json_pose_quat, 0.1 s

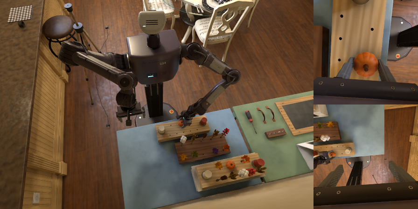R 403 -185 576, 0 0 -100, 0 -100 0, 110. L 309 153 84, 0 -26 -96, -100 0 0, 57. Base. Camera 816 -112 1486, -45 7 -89, 19 98 -3
{"right": {"position": [0.403, -0.185, 0.576], "rotation": [0.000, 1.000, 0.000, -0.001], "gripper": 0.110}, "left": {"position": [0.309, 0.153, 0.084], "rotation": [0.093, 0.700, -0.702, 0.096], "gripper": 0.057}, "base": [0.000, 0.000, 0.000]}

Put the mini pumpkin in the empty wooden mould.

{"left": {"position": [0.309, 0.153, 0.083], "rotation": [0.092, 0.700, -0.702, 0.096], "gripper": 0.068}}
